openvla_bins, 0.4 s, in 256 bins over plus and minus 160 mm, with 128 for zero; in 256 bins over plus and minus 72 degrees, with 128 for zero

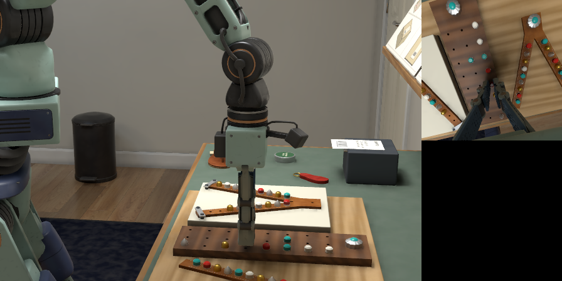R 59 148 1105, 1 97 26, -12 26 -96, 11. Base. Camera 498, 0 -96 -27

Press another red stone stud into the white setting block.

119 104 151 128 116 125 0 128 128 128
